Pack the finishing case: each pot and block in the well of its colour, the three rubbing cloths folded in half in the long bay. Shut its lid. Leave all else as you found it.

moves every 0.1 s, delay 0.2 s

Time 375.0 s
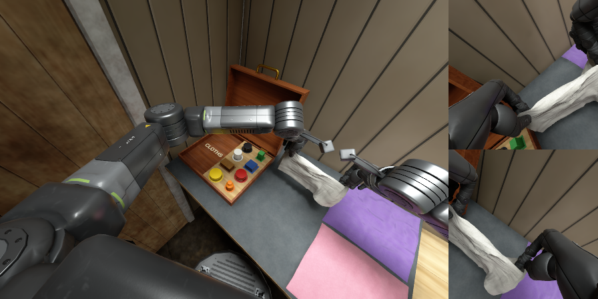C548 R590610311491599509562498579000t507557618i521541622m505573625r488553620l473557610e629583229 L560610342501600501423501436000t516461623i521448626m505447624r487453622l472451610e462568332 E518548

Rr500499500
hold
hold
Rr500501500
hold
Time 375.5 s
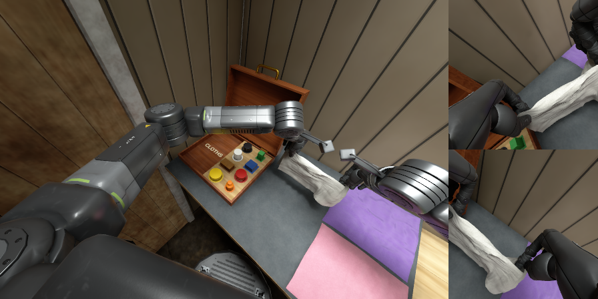C548 R590610311491599509562498579000t507557618i521541622m505573625r488552620l473557610e629583229 L560610342501600501423501436000t516461623i521448626m505447624r487453622l472451610e462568332 E518548

hold
Rr500499500
hold
hold
Rr500501500
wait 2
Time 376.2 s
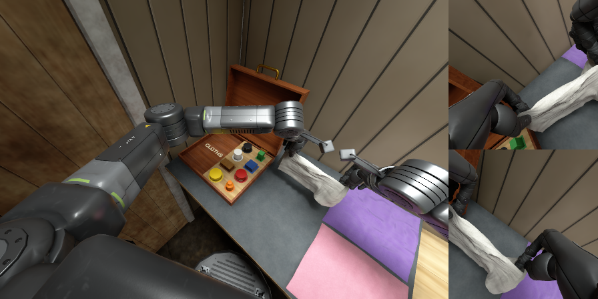C548 R590610311491599509562498579000t507557618i521541622m505573625r488552620l473557610e629583229 L560610342501600501423501436000t516461623i521448626m505447624r487453622l472451610e462568332 E518548

Rr500499500
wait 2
R499498500500498500500r500501500 L496498498500498500500
R499498501500496500500 L494497496500496500500
R498497502500493500500 L490497494500493500500
R497496502500490500500r500499500 L488497491500490500500
R497496503500488500500 L486497490500488500500
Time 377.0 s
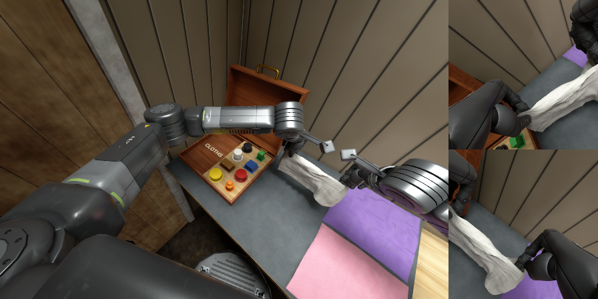C548 R590610312491599509559498580000t507557618i521541622m505573625r488553620l473557610e629583228 L559610341500600501425501434000t516461623i521448626m505447624r487453622l472451610e462568332 E518548

R497496503501487500500 L486496489500488500500e498497501
R497496504501488500500r500501500 L486496489500488500500e499496501
R497496504500488500500 L487496489500488500500
R496496505500488500500 L487497489500488500500
R495496505500488500500r500499500 L488497489500488500500
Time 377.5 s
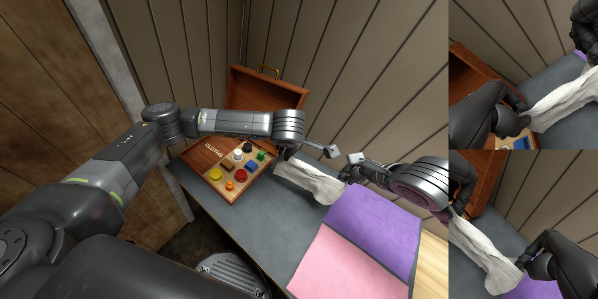C548 R589609313489599508543498590000t507557618i521541622m505573625r488552620l473557610e630580226 L554608337501600501438501421000t516461623i521448626m505447624r487453622l472451610e460568332 E518548

R495496504500488500500 L488496488500488501500
R495495504501488500500 L488496487500488501500
R495496505501488500500r500501500 L488496488500488500500
R494496505500488500500 L489497488500488500500
R493496505500488500500 L490497488500488500500e508492500
